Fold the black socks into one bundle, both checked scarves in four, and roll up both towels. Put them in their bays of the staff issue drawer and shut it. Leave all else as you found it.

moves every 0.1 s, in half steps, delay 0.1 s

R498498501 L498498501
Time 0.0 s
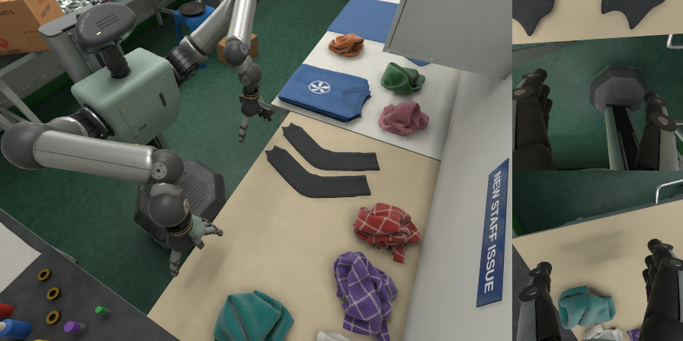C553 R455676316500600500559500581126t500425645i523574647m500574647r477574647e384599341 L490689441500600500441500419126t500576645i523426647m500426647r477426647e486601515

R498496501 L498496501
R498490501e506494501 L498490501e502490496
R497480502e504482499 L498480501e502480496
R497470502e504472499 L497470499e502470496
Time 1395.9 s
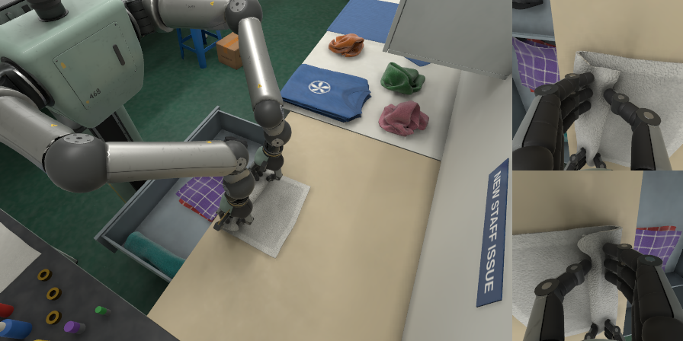C553 R478693348487599510413483546017t500482645i523517647m500516646r477517647e424587321 L501692385484599506587516453015t500518645i523486646m500485646r477484647e488585442

R502500499493502488500i500504500m500501500r500504500 L502500499493498488500t500501499i500497500m500495500r500495500
R502498499494500489500t500498500i500504500m500502500r500503500 L502500499494498489500m500496500
R504498498494500489500i500503500 L504500498494500489500t500502500i500497500m500496500r500497500
R504500498494500489500t500497500i500503500m500502500r500502500 L504500498494500489500t500503500i500497500m500496500r500497500
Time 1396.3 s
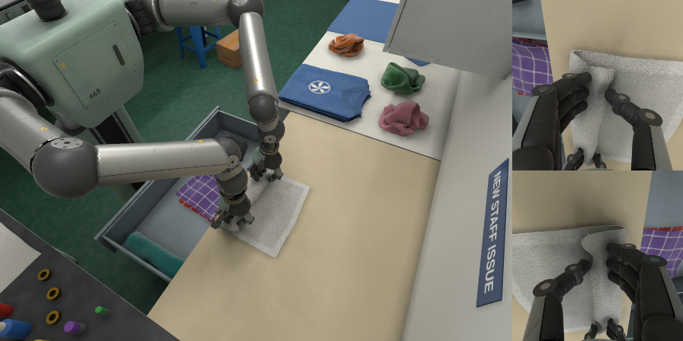C553 R479693347495600505412493547021t500480645i523521647m500520646r477521647e422586317 L502692384493600501588507453021t500519645i523483646m500481646r477478647e489583447

R504500498493500486500r500502500 L502498499493500486500
R504500498491500482500t500497500i500502500m500501500r500502500 L502498499491500482500t500503500i500497500m500497500r500498500
R501500497491500482500i500502500m500501500 L502500499491500482500t500503500
R501500497491500482500t500497500i500502500m500501500r500501500 L504500498492500484500t500503500i500497500m500498500r500499500
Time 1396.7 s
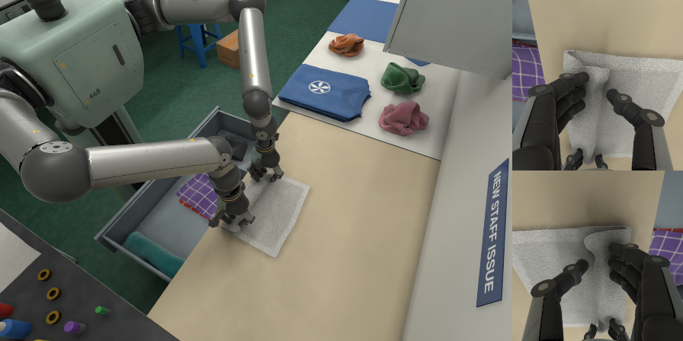C553 R480693347506600500412505547027t500478645i523524647m500522647r477524647e419585314 L503692384504600495588494453028t500522645i523479646m500476646r477475647e490582451

R505502497492500484500i500502500m500501500r500501500 L504502498492500484500t500503500r500499500
R504502495492500484500t500498500i500502500m500502500r500501500 L504502498493500486500t500503500i500497500m500498500r500498500
R503502496493502486500t500497500i500502500m500502500r500502500 L504502498493500486500t500503500i500497500
R504502498493502488500m500502500 L504502498493500488500i500497500
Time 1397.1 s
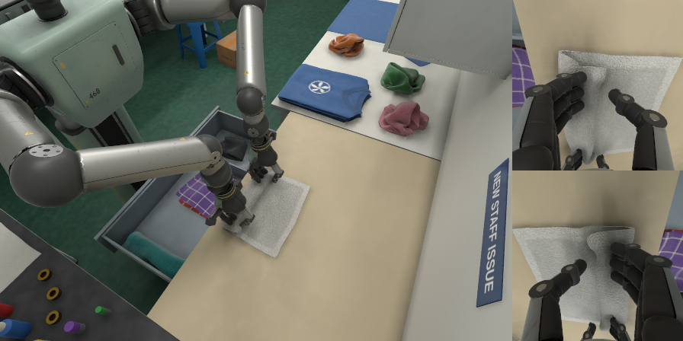C553 R481692346517598494413518546032t500475645i523526647m500525646r477526647e417584312 L504692383515598489587482454034t500525645i523476646m500473646r477474647e491582454

L502502499496500493500m500501500
Lr500501500
R501504497499500498500r500499500 Lm500502500
R499504498i500499500m500500501 Lm500503500
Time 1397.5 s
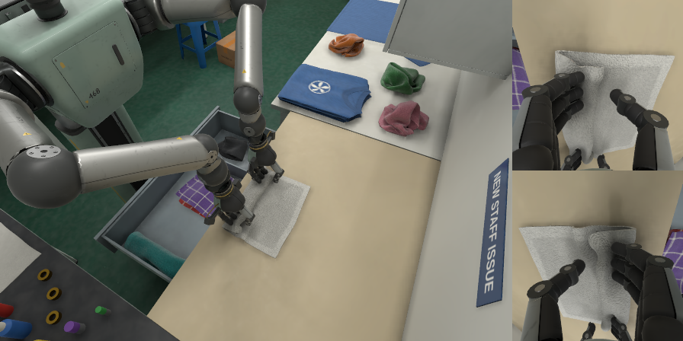C553 R482692346521597492414522547035t500473645i523527647m500526646r477527647e417584311 L504692383519597487586477454036t500527645i523474646m500473646r477473647e491582455

Rr500498500 Lm500503501r500502500
Ri500498500r500498500 Li500501501
R499500498499500503500m500500501r500498500 L501498502501500502500
R499492498501500506500t500501500 L500490500503500505500i500501500m500502500
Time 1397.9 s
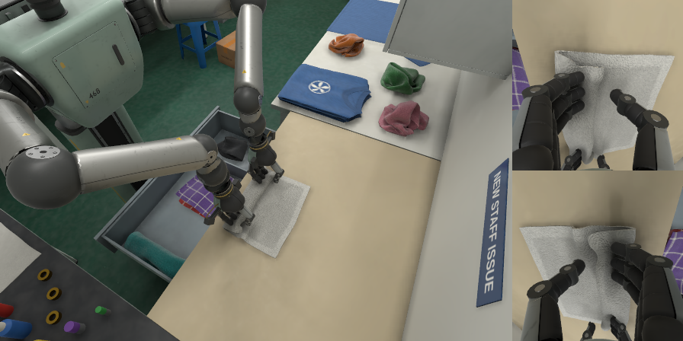C553 R482692346521597492414523547034t500473645i523526647m500525646r477526647e417584311 L504692383519597487586477454034t500527645i523474647m500475647r477475647e491582455

R499488498505500509500i500498500m500499501r500498500 L500486500505500509500i500502500m500501500r500501500
R499486498505500509500e504486507 L498484501505500509500m500500499
R498484501505500509500i500499500r500499500e508490511 L498482501505500509500
R498482501505500509500m500499500e507494510 L496482502505500509500t500499500
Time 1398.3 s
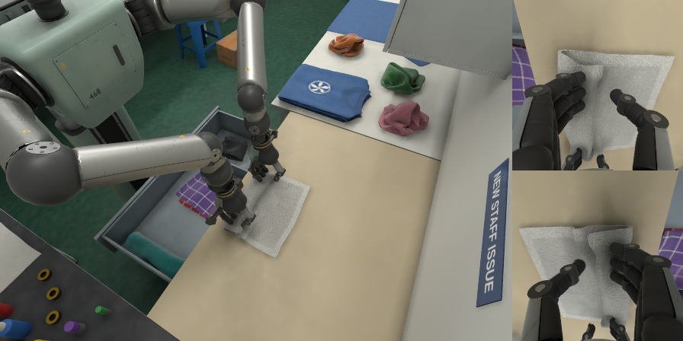C553 R482690346515599495413516547033t500474645i523524647m500525647r477524647e417582312 L504689383513599490587484454033t500527645i523476647m500476647r477476647e491580455

R496482502505498509500 L498482501505500509500
R498482501505498509500 L498484501505500509500
R493488504504500507500 L490488503504500507500
R486494507503500505500 L481494508503500505500
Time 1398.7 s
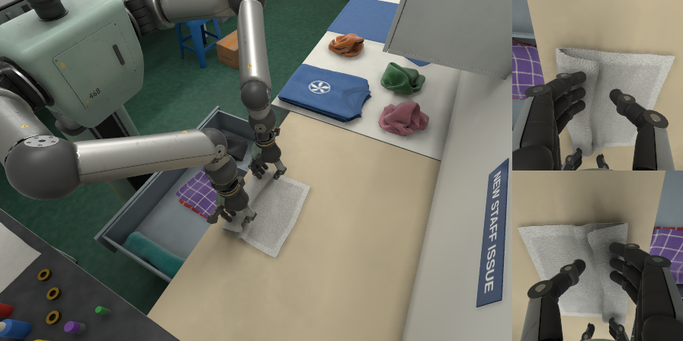C553 R482686346509600498412508547032t500474645i523524647m500524647r477524647e418580313 L504686383506600494588492453033t500526645i523476647m500476646r477476647e490579453

R481496510503500505500 L479496511502500504500
R481496510502500504500 L479496511502500504500
R482498509502500504500 L479496511502500504500
R482498509502500504500 L479498511503500505500
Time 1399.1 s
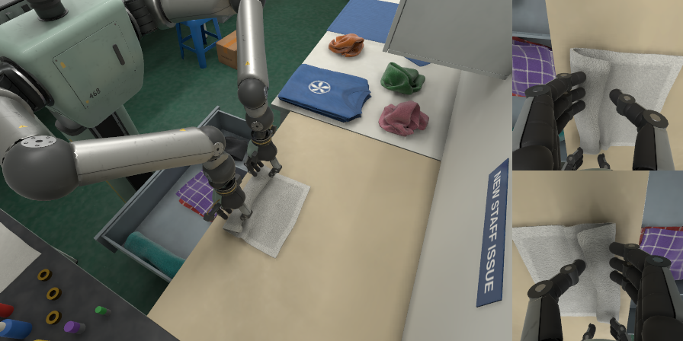C553 R478686348505600500412505547032t500474645i523524647m500524647r477524647e417580313 L500685385503600495588495453032t500526645i523476647m500476646r477476647e490578454

R481498510502500504500 L480498513
R481498510502500504500 L480498513502500504500
R481496510502500504500 L477496512502500504500
R482496509502500504500 L478496509502500504500
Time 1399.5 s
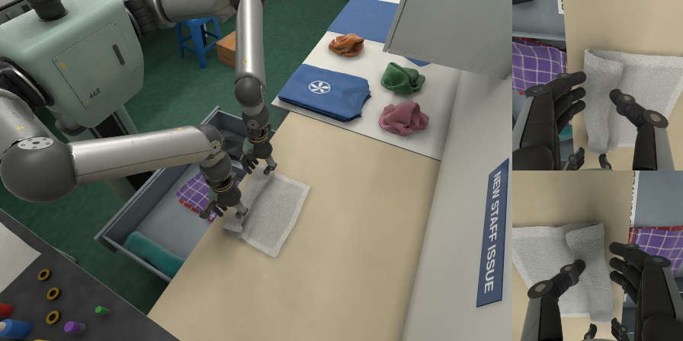C553 R474686350502600502412501547032t500474645i523524647m500524647r477524647e417580312 L496685388500600497588498453032t500526645i523476647m500476646r477476647e490578456

R482498509502500504500 L478498509502500504500
R482498509502500504500 L481498510503500505500
R486498507502500504500 L486498507
L493498504
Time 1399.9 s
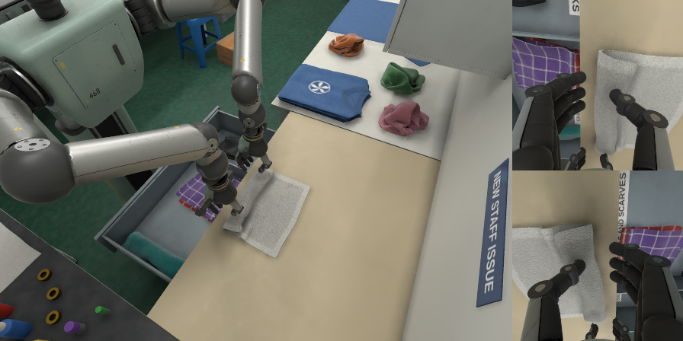C553 R471685352500600503412498547032t500474645i523524647m500524647r477524647e416580311 L491685390497600498588502453032t500526645i523476647m500476646r477476647e491578457

hold
hold
R502504499 L500504500
R504508495 L502508499
R506510495 L502510499
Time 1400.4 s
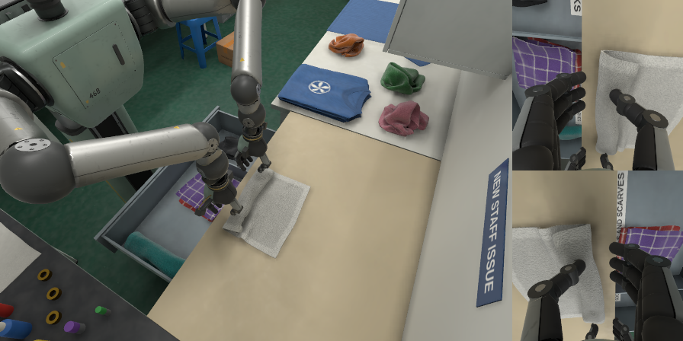C553 R471686352499600503412498547032t500474645i523524647m500524647r477524647e416580311 L491685390497600499588502453032t500526645i523476647m500476646r477476647e491578457

R505510497 L502510499
R505510497 L502510499
R504510495 L503510496
R504510495 L503510496
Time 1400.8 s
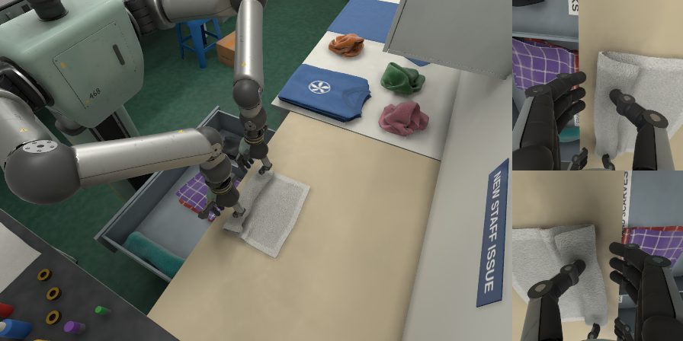C553 R473688351499600503412498547032t500474645i523524647m500524647r477524647e417582312 L492688390497600499588502453032t500526645i523476647m500476646r477476647e491580456

R505510497 L502508499
R504508498 L500508500
R498508501 L498508501
R498508501 L498508501
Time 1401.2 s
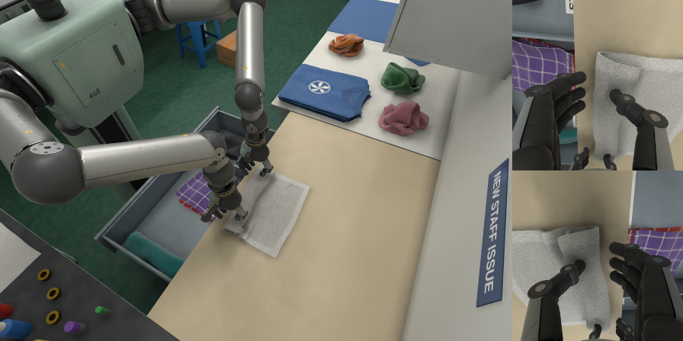C553 R474690350499600503412498547032t500474645i523524647m500524647r477524647e418583313 L493690389497600499588502453032t500526645i523476647m500476646r477476647e491581455

R498508501 L498506501
R498508501t500500499 L498506501
R498506501 L498506501
R498506501 L498508501e498498492
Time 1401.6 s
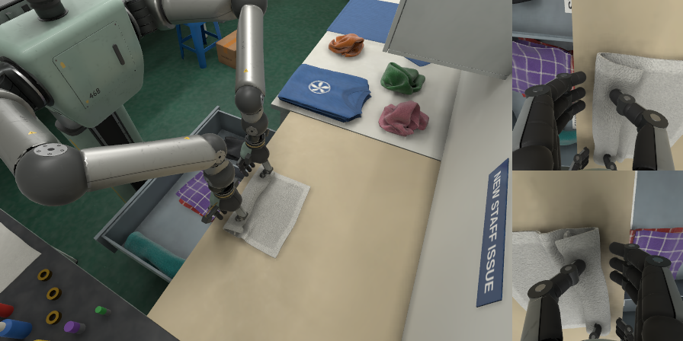C553 R474692350499600503412498547032t500474645i523524647m500524647r477524647e418585313 L493692389497600499588502453032t500526645i523476647m500476646r477476647e491583455

R498508501 L498508501e498498492
R498508501 L498506501e500506496
R498508501 L498508501
R496510500t500499501 L498508501
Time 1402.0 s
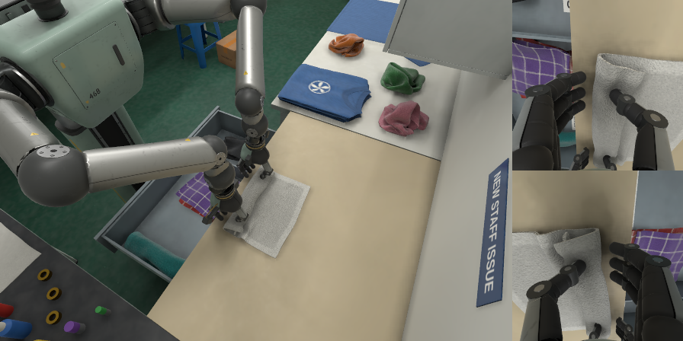C553 R474694350500600503412498547032t500475644i523524647m500524647r477524647e419586313 L493694389497600498588502453032t500526645i523476647m500476646r477476647e491583454

R496512500 L496508502
R492510502 L493506504
R488508507t500498502 L490506507
R484508508 L489504508
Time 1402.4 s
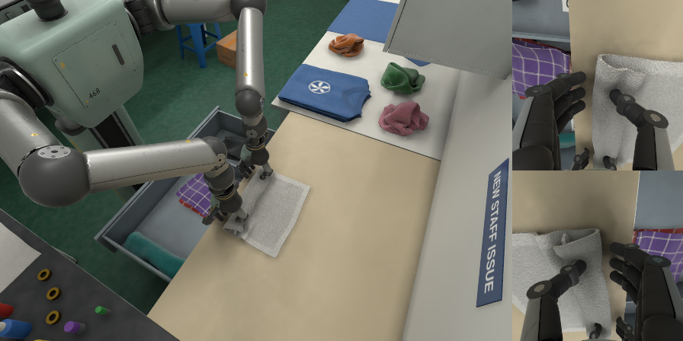C553 R474695350500600503412499547031t500475644i523524647m500524647r477524647e419586313 L493695389497600498588501453033t500526645i523476647m500476646r477476647e491583454

R481508508 L486504507
R481508508 L486504507
R482508509t500503500 L485504510
R481508510t500504500 L485504510
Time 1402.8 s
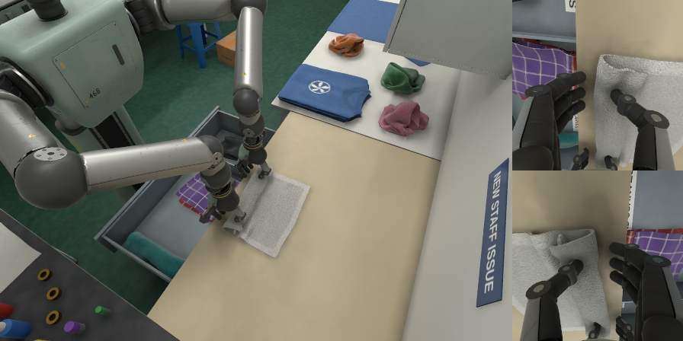C553 R472695351501600503412500547036t500471646i523524647m500524647r477524647e418586312 L491695390498600498588501453034t500527645i523476647m500476646r477476647e491583455

R480508508t500505500 L487504509t500498500
R480508508t500506499 L486504507t500497500
R481508508e500500500 L486504507
R481508508t500507499 L486504507
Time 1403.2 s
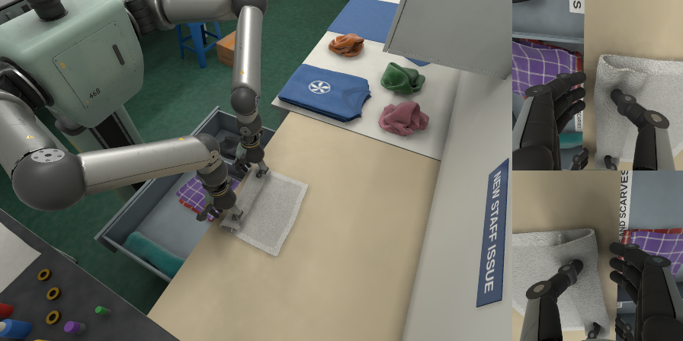C553 R470694353501600503412500547036t500471646i523524647m500524647r477524647e417586311 L489695391498600498588501453034t500527645i523476647m500476646r477476647e491583456

R480508508t500507499 L485504510
R481508508t500507499 L485504510t500496500
R481508508 L486504507
R481508508t500506499 L486504507
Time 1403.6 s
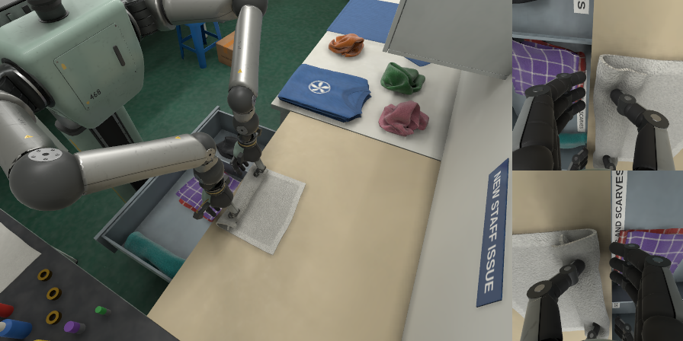C553 R467695354501600503412500547033t500473645i523524647m500524647r477524647e417585311 L487695392498600498588501453033t500527645i523476647m500476646r477476647e491584457

R481508508 L484504508
R481506508 L486504507
R480506508 L487504509
R481508508 L487504509
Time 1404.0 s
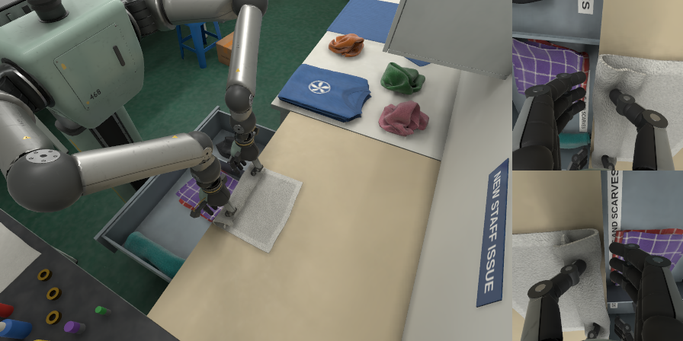C553 R465695355501600503412499547031t500475645i523524647m500524647r477524647e416585310 L484695393498600498588501453032t500526645i523476647m500476646r477476647e492584458

R481506508t500503500 L486504507
R481506508 L486504507
R481506508 L484504508
R481506508 L484504508
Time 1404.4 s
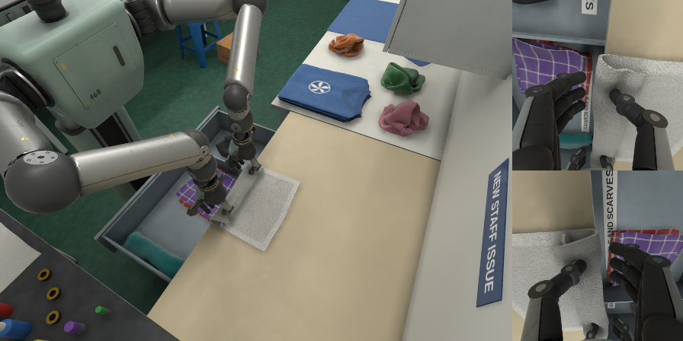C553 R462695357500600503412499547031t500475645i523524647m500524647r477524647e415585310 L482695395498600498588501453032t500525645i523476647m500476646r477476647e492584459

R481508508t500503500 L486504507
R481508508 L486504507
R483506507t500502500 L486504507
R487506505
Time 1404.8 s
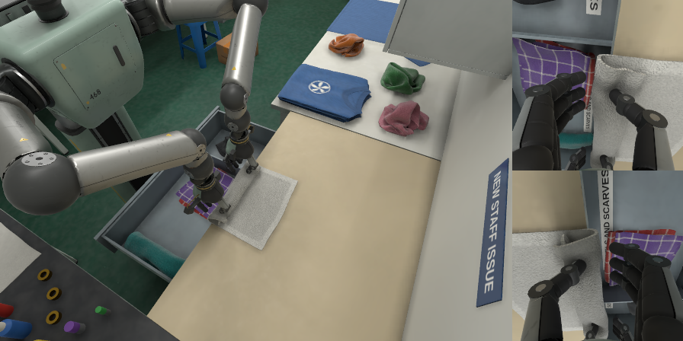C553 R460695358501600503412499547031t500475645i523524647m500524647r477524647e415585309 L480695396497600498588501453032t500525645i523476647m500476646r477476647e492584460

L496504505
Rt500502499
Lt500499500
R492508502500500500500 L496504502502500499500
R490510503496500493500 L495506503497500490500
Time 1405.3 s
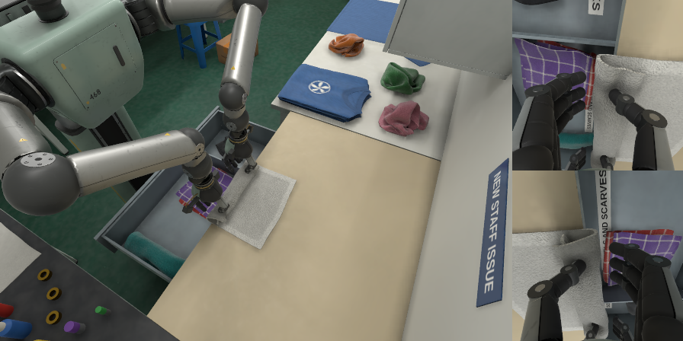C553 R459695358500600503412499547032t500475645i523524647m500524647r477524647e415586309 L479695396497600498588501453031t500525645i523476647m500476646r477476647e492584460

R490510503492500484500t500501500i500501500m500501499r500501500 L494510505491500482500t500501500i500499499r500499500e501500502
R488510504490500481500 L492510506489500479500
R490510503489500479500t500500501i500502500m500502500r500502500 L492510506489500479500t500502501i500499500m500499500
R490512503489500479500i500501500 L493510504489500479500t500503501i500499500r500499500
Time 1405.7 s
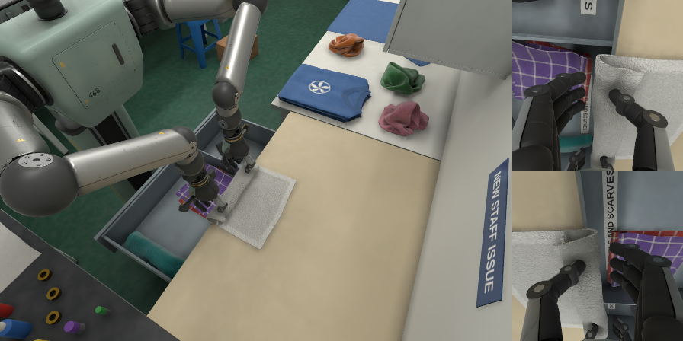C553 R458696359511599497412511547033t500474644i523525647m500524646r477525647e414585308 L479695396509599493588489453032t500525645i523476646m500476646r477475647e492583460

R493510504490500481500t500499500i500502500m500502500r500502500 L495508503489500479500t500503501i500498500m500498500r500498500
R493510504488502481500t500499500 L495510503490500481500t500504500i500498500
R493510504488502481500 L495510503490500481500
R495510503490500481500t500499500 L497510504490500481500
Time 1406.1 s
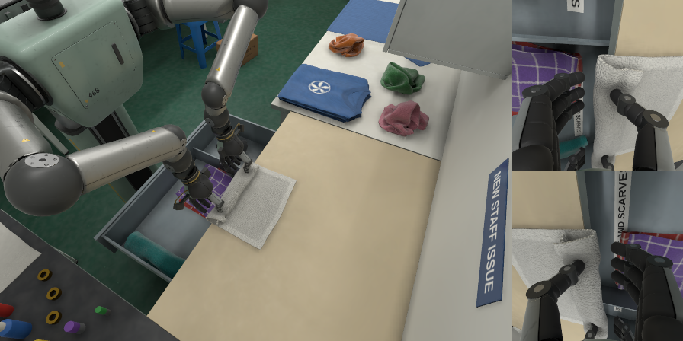C553 R457697359527596489416529546036t500473645i523526647m500526647r477527647e416587310 L478697397524596484585471455035t500527645i523474646m500474646r477474647e492585460

R496510502490500481500 L498508501489498479500t500503501
R497510499490500481500 L500510500489498479500t500503501
R498510501490500481500 L500510500490500481500e501530484
R498510501490502481500e526518532 L500508500489500479500e500544491
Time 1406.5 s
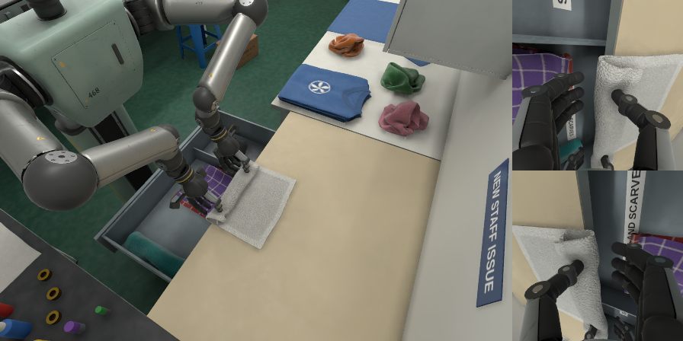C553 R457698359541589481422545543037t500472644i523527647m500527646r477527647e419590313 L478698397539589477579455459037t500529645i523473646m500474646r477473647e492588456

R498508501490502481500t500501501i500498500m500499500r500498500 L500508500490500481500t500500501i500501500m500501500r500502500e498542488
R503506501493500486500t500501500i500499500r500499500 L502506499493500486500t500498500r500501500
R503504501494500489500t500506499i500496499m500497499r500496499 L504502498494500489500t500493498i500503499m500503499r500503499
R504502498496500493500t500502500i500497500m500498500r500497500 L504502498495498491500t500498500i500502500m500502500r500503500
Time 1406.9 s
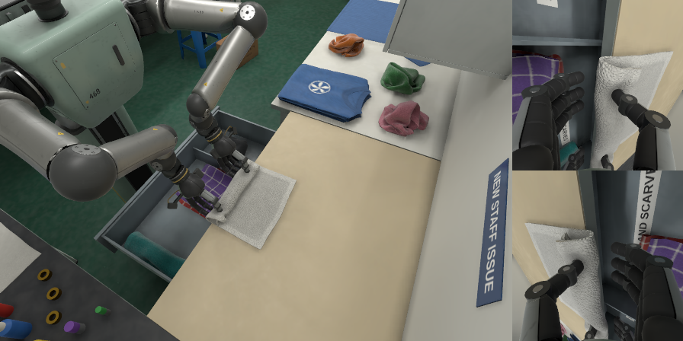C553 R458700359552581475429558540037t500472645i523526647m500526646r477526647e424593319 L478699397550581470572442463037t500528645i523474646m500474646r477474647e491595454

R502502499496500493500t500502500i500498500m500499500r500498500 L504502498496498493500t500499500i500501500m500501500r500501500
R502502499496500493500t500509498i500495499m500495499r500495499 L502502499496500493500t500492498i500504499m500504499r500504499
R502500499495500494500t500501501i500498500m500498500r500498500 L504500498495500491500t500499501i500502500m500501500r500502500
R502500499t500503501i500496500m500496500r500496500 Lt500498501i500504500m500503500r500504500
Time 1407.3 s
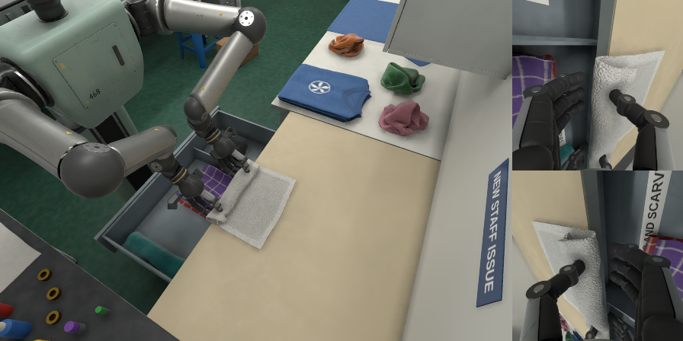C553 R458700358557577472433563538031t500475644i523523646m500524646r477523646e426595322 L479699396555577468569436465031t500525644i523476646m500476646r477476646e491597451

R502500499499500498500t500497501i500497501m500497501r500497501 L502498499t500504502i500503501m500503501r500503501
R502498499i500496501m500497501r500496501 L502498499503500501500t500504501i500503501r500504501
R502498499i500495500m500496500r500496500 L504498498i500504501m500504501r500504501
R504496498501500502500m500495500r500496500 L503496496501500502500i500505500m500504500r500505500
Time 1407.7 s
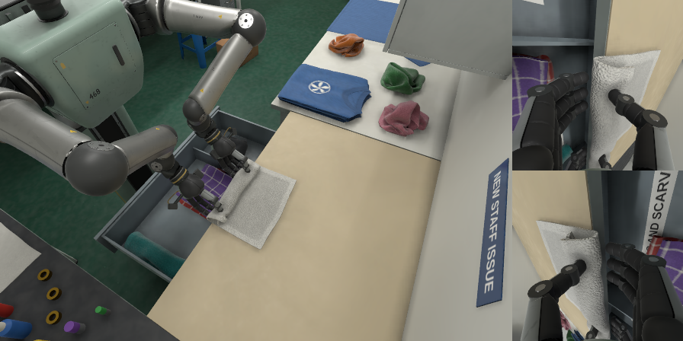C553 R459699358559576471434565537027t500475644i523519647m500520647r477519647e426596324 L480699396557576468567435465028t500525645i523480647m500480646r477480647e491598450

Rt500505499i500498499m500498499r500498499 Li500506500m500505500r500505500
R502496499501500502500t500500501i500498500m500499500r500498500 L500496500501500502500t500499500i500502499m500503499r500502499
R499496498501500502500t500504500i500496500m500497500r500496500 L500494500t500490497i500505498m500505498r500505498
R499494498502500504500t500506500i500496500m500496500r500496500 L501494497501500502500t500480493i500509496m500509496r500510496
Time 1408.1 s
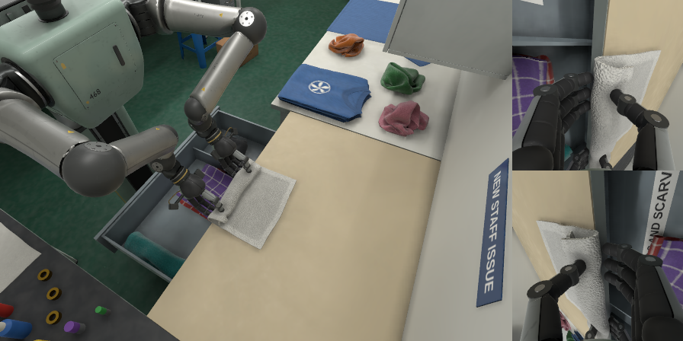C553 R460699358558576472433564537023t500475644i523515646m500517646r477515646e426595322 L481698396556577468568436465025t500527645i523485647m500484647r477485647e491597451

R502496499t500509500m500496500 L501496497t500476491i500511496m500511496r500512496
R500498500t500505500m500499500 L500498500501500502500i500510497m500510497
Rt500511496i500493498m500494498r500493498 Lt500483493m500509497r500508497
Rt500519491i500488496m500488496r500488496 Li500507498m500510497r500508497
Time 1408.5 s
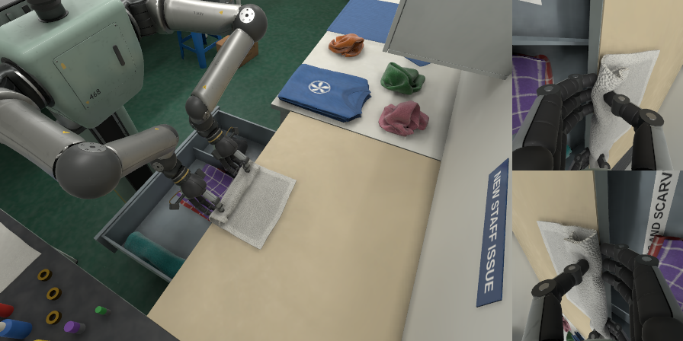C553 R460698357557578472432563538017t500480645i523512646m500514647r477512646e425593321 L481698395555578469569437464010t500516642i523492644m500488644r477492644e491595452

Rt500523489i500487495m500486495r500487495 Lt500483493
Ri500490496 Lr500508497
Rr500493497 Lm500510497
Ri500492497m500488496 Li500507497
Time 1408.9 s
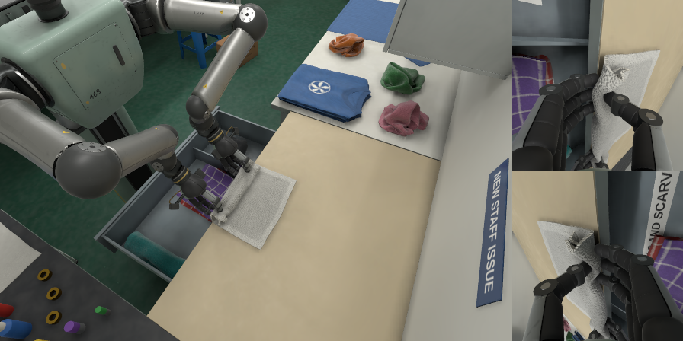C553 R460698357557578472432563538009t500485643i523505644m500511646r477502643e425593321 L481698395555578469569437464009t500516643i523493644m500489645r477493644e491595453

Lt500482492r500509497
Rt500519491
Rm500487495 Lm500511497
Ri500492496
hold
R498496501 L498496501
R498492501 L498492501
R498488501499500498500 L498488501499498498500
R500486500 L499486498i500507497m500511496r500509496
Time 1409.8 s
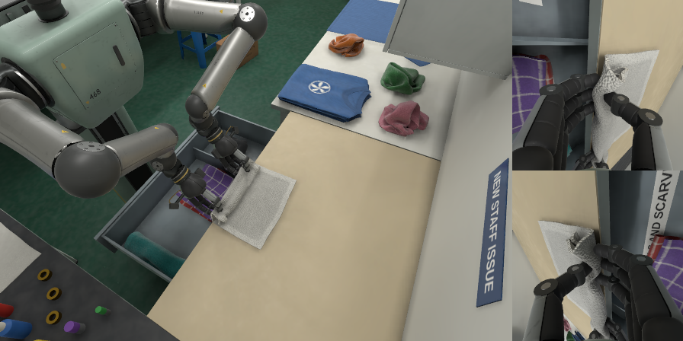C553 R460697357557578472432563538008t500485643i523504644m500511646r477502643e425593321 L481697396555578469569437464009t500516643i523494644m500490645r477494645e491595453

R500486500 L499486498498500496500t500481491
R499488498499502498500 L499486498
R501488497502502504500 L500488500502500504500
R504488498507500512500 L502488499507500512500
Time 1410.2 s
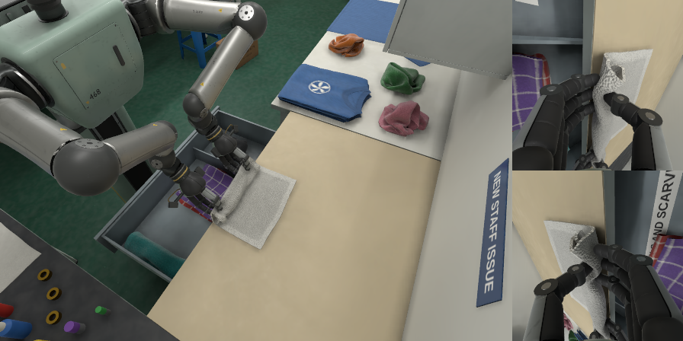C553 R461695357557577472433564538008t500486643i523504644m500511646r477502643e425591321 L482694395555577468568436465009t500516643i523494644m500490645r477494645e491594451

R504488495509500518500 L504488498509500518500
R504488495510500519500r500494498e473472467 L505488497510500519500
R504488495510498519500 L505488497511500521500
R506490495510498519500 L505490497511500521500
